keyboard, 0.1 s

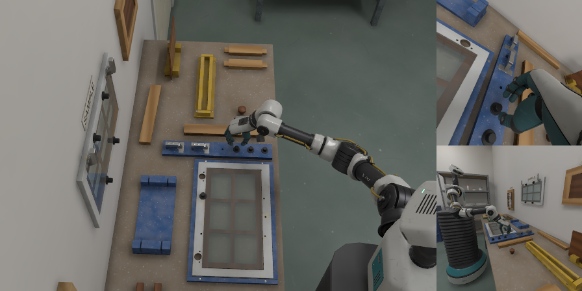R 115 1594 1123, 0 100 0, -98 0 19, 26, tips 15 26 124, 24 68 126, 6 67 126, -10 40 66, -22 40 60. Base. Camera 1657, 2 82 57, 100 -3 0

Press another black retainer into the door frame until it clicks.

> f7
